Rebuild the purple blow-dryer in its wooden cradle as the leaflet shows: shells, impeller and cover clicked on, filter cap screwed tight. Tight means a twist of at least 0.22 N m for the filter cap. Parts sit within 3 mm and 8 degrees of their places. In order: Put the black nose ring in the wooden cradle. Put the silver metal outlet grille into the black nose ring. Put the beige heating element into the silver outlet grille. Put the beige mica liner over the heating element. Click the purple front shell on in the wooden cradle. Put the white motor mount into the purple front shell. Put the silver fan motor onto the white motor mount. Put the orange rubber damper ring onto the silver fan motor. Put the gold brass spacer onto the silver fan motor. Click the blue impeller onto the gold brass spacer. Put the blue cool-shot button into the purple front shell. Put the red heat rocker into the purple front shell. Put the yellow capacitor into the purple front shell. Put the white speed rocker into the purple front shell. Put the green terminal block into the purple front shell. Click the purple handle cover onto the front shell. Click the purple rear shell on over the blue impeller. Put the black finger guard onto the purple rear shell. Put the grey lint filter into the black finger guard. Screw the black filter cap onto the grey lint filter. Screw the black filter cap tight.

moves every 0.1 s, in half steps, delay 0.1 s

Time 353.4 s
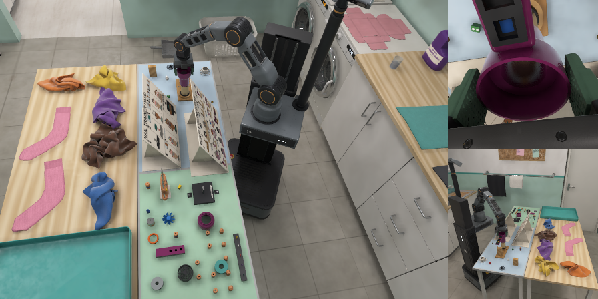C555 R464790576500600500598500518078e528695542

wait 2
R499502503
R498506505502502499500
R500510504
R500512500
R502510499
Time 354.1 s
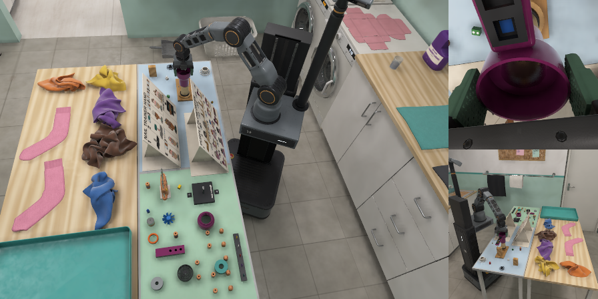C555 R464791577500600500599500517078e527696543

R500510500
R500510500
R500510500
R500510500
R500512500
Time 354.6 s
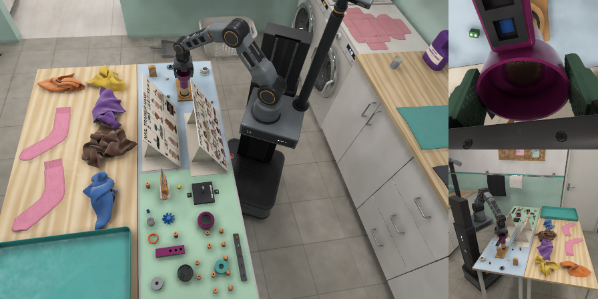C555 R464795577500600500599500517078e526697543

R500512500
R500510500
R500510500
R500510500
R500510500
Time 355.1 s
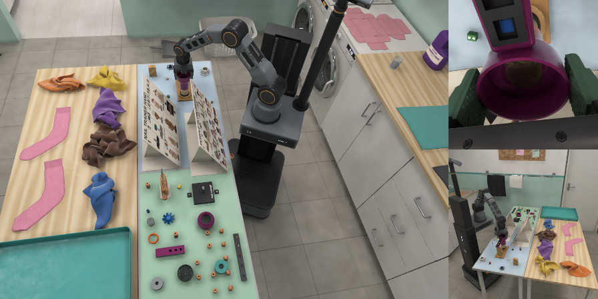C555 R464798577500600500599500517078e525699544

R500510500
R500510500
R500510500
R500510500
R500512500
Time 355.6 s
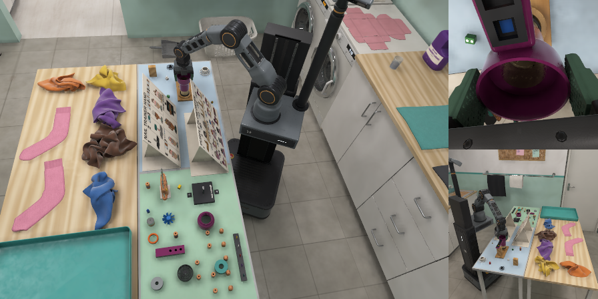C555 R464801577500600500599500517078e524700544

R500510500
R500510500
R500510500
R500510500
R500510500
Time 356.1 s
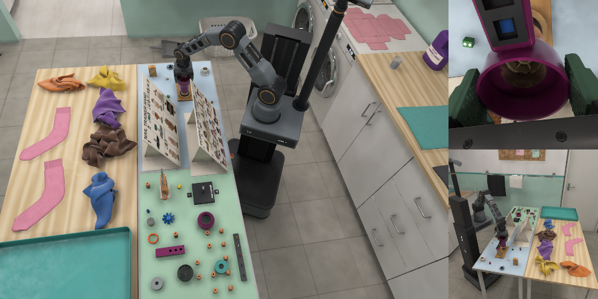C555 R464804577500600500599500517078e523701545

R500512500
R498512501
R498510501
R500510500
R502514499
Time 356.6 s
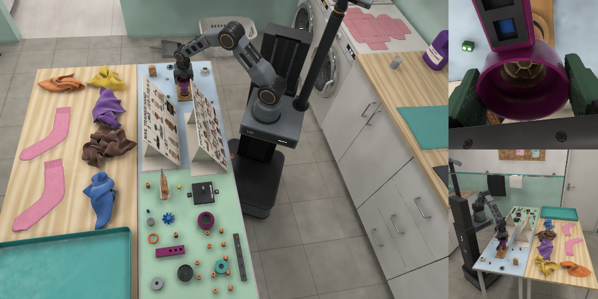C555 R464806577500600502599500517078e522703545

R500500500500500500500
R500500500497500499500
hold
hold
R500500500500500500500
hold
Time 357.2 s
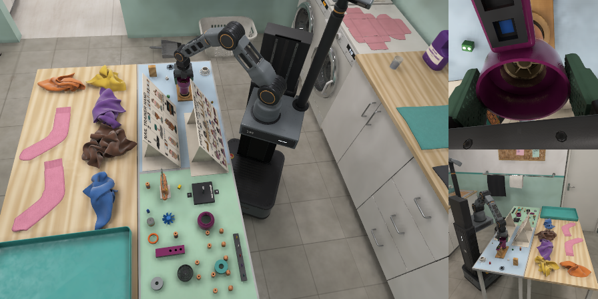C555 R464806577500600501599500517078e522702545

R502500499
R501498497497500499500
hold
R500498500
R500500500500502500500
R502500499497502499500
R502500499496502500500
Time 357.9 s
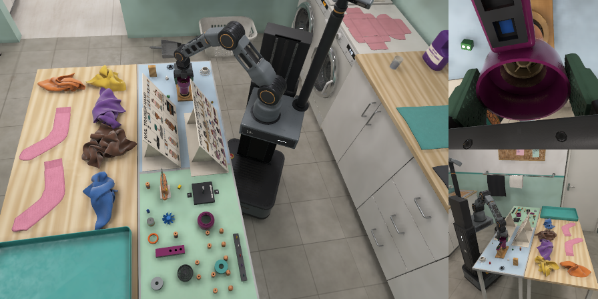C555 R464806577500600500599500516078e522702545

R501502497
R502508499
R500508500499500498500
R500508500
R500508500
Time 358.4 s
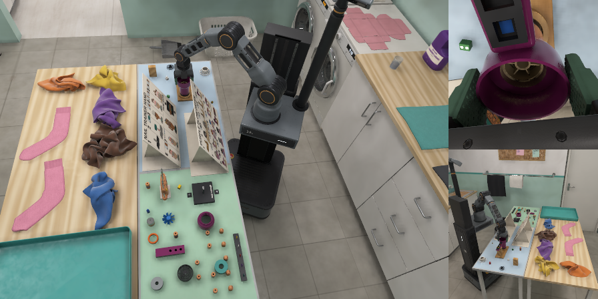C555 R464807577501600498599500516078e521703546

R500510500
R500500500
hold
hold
hold
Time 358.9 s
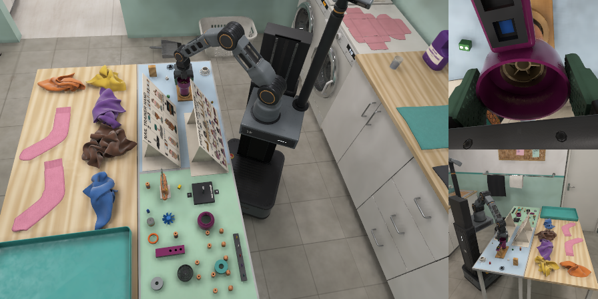C555 R464807576501600498599500516078e522703546

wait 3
R500504500
R500508500
R500510500
R500514500
R500518500
R500522500
R498500501
hold
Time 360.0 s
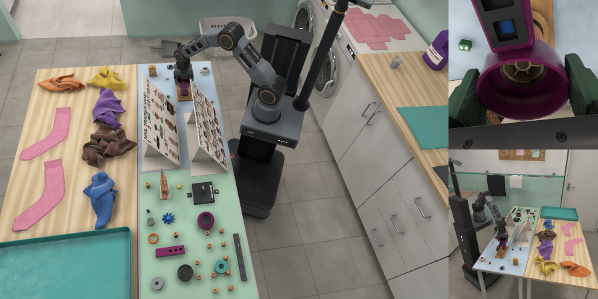C555 R464808577501600498599500516078e521704546

hold
hold
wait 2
R502498499500500500510
R502500499500500500506
hold
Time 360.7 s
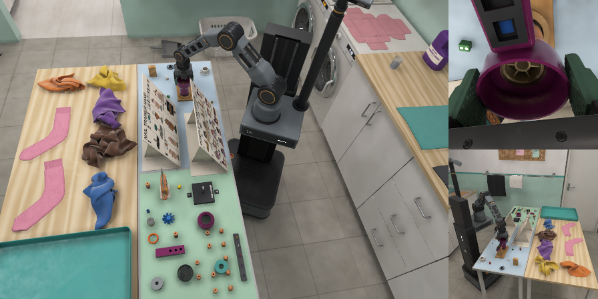C555 R464807577501600498599499516078e521704546

hold
hold
hold
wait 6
R501478502503500501500
R502454504505500502500
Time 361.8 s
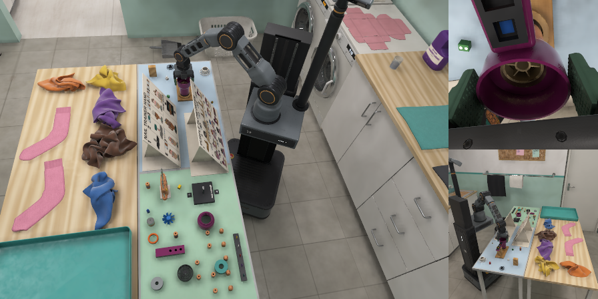C555 R464807577501600498599499516084e522703546

R505440506505502502500
R510444515505502502500
R517462538512504501500
R528482560518508500472
R539494581523512502500
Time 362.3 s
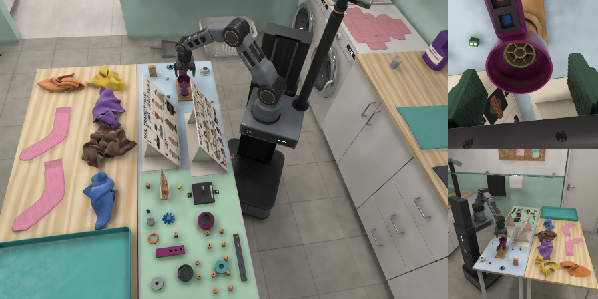C555 R466795581499600505599500514084e527697544

R548496599530514502500
R556500609535516502500
R555504611535516502500
R551520604532514501500
R547538593529514499500
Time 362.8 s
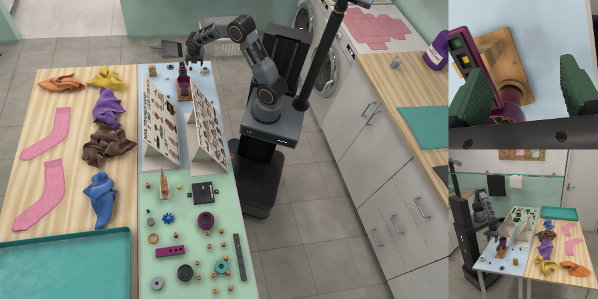C555 R480795610500594533600500500061e533696552

R541566580526512498500
R536586574524510499500
R533592564521508498500
R528580555519508497500
R521560541515506499500
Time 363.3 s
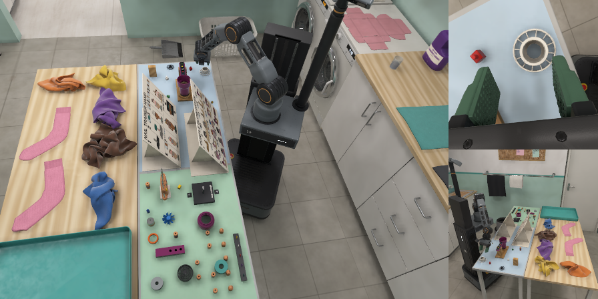C555 R490814629505585552600500490056e528710564

R515540528511504499500
R507520514
hold
R499502498
hold
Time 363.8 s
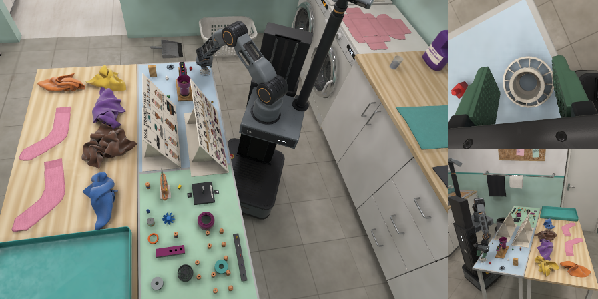C555 R493821635507582557599500488056e527715567

R500502500
R500512500
R500522500
R500526500
R500520500
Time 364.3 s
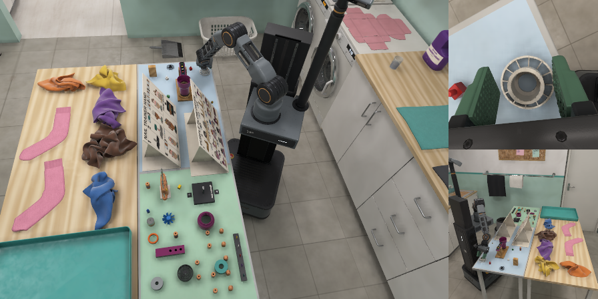C555 R493824634507582557599500488056e526718568

R500512500
hold
hold
R499500498501500502477
hold
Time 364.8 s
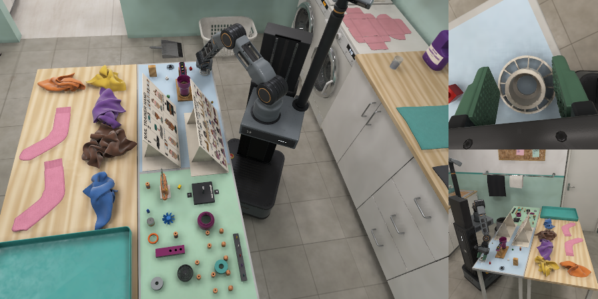C555 R493827634507582557599500488056e526719568

R500500500500500500500
hold
hold
hold
hold
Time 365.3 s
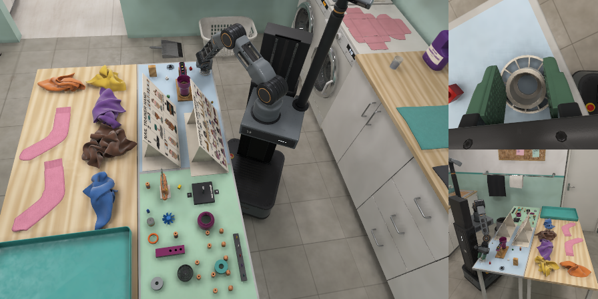C555 R493827634507582557599500488040e526719568

R500500500500500500492
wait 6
R499476498
R497450495
R489434479
R482428460500502500500
R470420441
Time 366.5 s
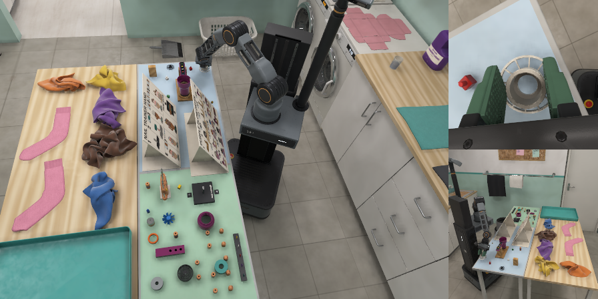C555 R491816631507582557599500488040e527713565

R463416427498504501500
R459414420
R459414420499504498500
R461426423
R462442425499504498500
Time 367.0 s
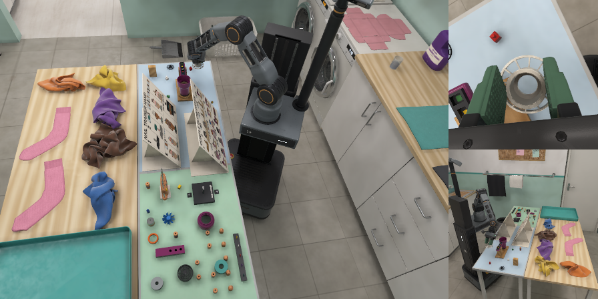C555 R480792610508582557599500485040e530696546

R458462418
R452476410498504501500
R452484406
R453486409500504500500
R463500427
